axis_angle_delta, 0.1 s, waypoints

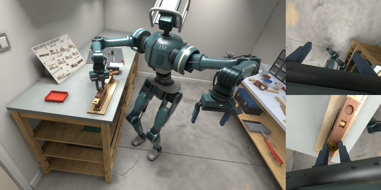R 478 -107 123, 0 0 -100, -98 22 0, 25. L 353 535 268, -1 0 -100, 71 -71 -1, 110. Base. Camera 883 642 690, -60 -55 -58, -72 68 10

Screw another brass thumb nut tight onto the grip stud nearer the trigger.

right position: 0.0 0.0 0.0; rotation: 0.00 0.00 1.00 5.8; gripper: 1.4
left position: 0.0 0.0 0.0; rotation: -0.26 -0.03 -0.96 0.9
base: -0.1 0.0 0.0
